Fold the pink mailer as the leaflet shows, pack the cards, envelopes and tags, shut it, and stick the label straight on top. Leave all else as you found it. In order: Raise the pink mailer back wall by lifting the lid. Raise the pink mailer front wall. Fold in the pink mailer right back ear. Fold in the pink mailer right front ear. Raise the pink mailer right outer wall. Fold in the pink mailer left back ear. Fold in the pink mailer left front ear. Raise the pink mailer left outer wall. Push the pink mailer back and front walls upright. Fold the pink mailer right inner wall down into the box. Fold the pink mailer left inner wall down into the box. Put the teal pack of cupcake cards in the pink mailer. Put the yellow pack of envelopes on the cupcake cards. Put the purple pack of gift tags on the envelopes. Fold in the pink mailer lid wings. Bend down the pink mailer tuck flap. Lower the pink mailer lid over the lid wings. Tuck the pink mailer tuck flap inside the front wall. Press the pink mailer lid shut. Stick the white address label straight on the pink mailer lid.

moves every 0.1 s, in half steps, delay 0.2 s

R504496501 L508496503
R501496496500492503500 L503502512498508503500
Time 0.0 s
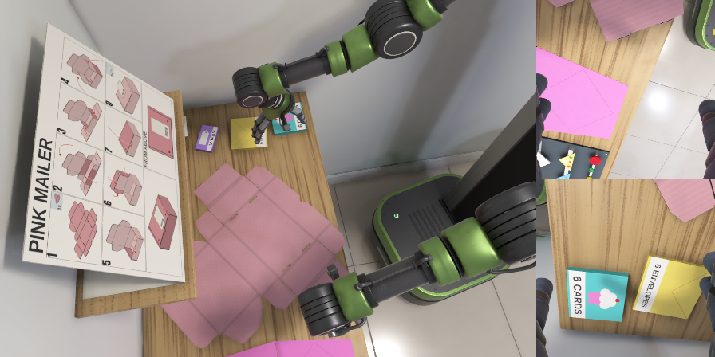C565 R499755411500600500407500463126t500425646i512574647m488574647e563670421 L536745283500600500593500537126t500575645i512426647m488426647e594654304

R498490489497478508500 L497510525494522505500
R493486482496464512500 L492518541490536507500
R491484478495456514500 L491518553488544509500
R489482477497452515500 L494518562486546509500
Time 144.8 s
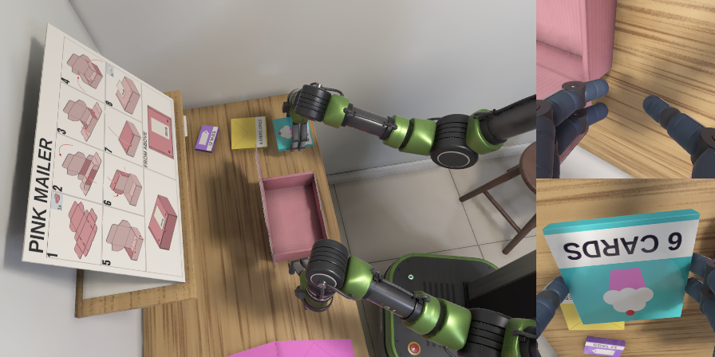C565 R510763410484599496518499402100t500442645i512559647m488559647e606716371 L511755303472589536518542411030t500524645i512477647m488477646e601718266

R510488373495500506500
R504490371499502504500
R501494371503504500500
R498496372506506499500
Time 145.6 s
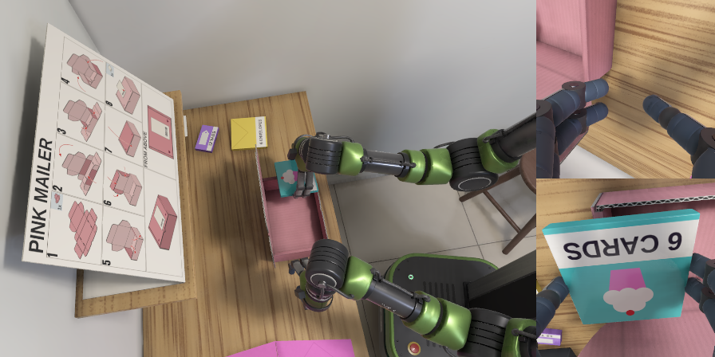C565 R510760371480598496516499401100t500442645i512559647m488559647e609718359 L511755303472589536518542411030t500524645i512477647m488477646e601718266

R492496410
R496496448
R501498478
hold
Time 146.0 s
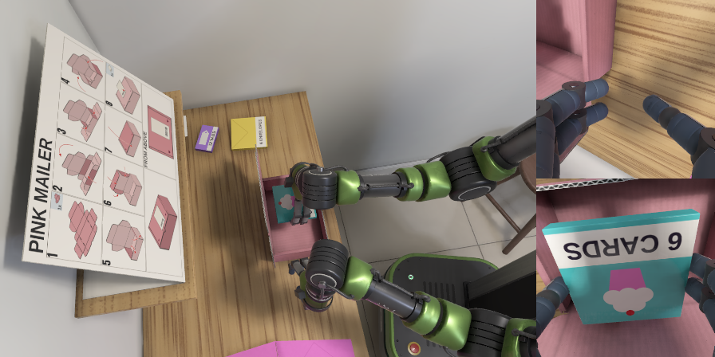C565 R509760354482598497515500401100t500442645i512559647m488559647e605716353 L511755303472589536518542411030t500524645i512477647m488477646e601718266

hold
hold
hold
hold
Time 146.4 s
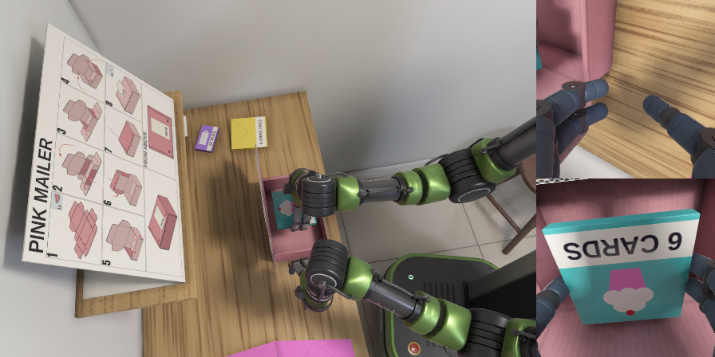C565 R509760353483598497515500401100t500442645i512559647m488559647e605716353 L511755303472589536518542411030t500524645i512477647m488477646e601718266

hold
R502498501
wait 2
R502518501t500519501i500486501m500485501
R502538501t500531499i500476501m500476501
R503554500t500536497i500472500m500472500
R503560500t500536497i500471500m500471500
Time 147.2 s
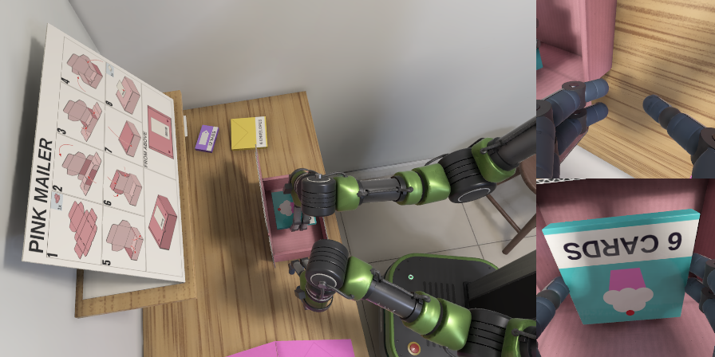C565 R508762353483598497515500401098t500444646i512558647m488559647e606716353 L511755303472589536518542411030t500524645i512477647m488477646e601718266

R503562500m500470500
R503564500i500470499
R503560500
R503552500
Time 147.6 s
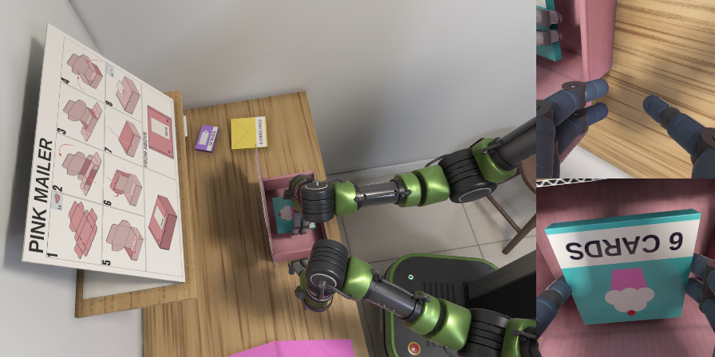C565 R508771353483598497515500401096t500445645i512558647m488558647e606717353 L511755303472589536518542411030t500524645i512477647m488477646e601718266

R503542500
R503532500
R503524500
R503520500
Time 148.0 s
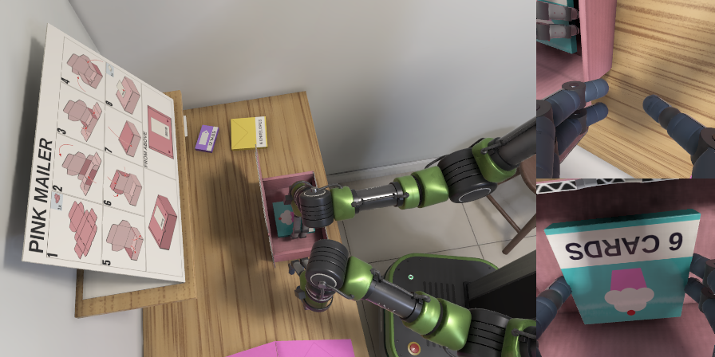C565 R509779353483598497515500401096t500445645i512558647m488558647e606716353 L511755303472589536518542411030t500524645i512477647m488477646e601718266

hold
Rt500526499i500478501m500477501
R502502501t500509501i500493501m500492501
Rt500499500i500501500m500501500
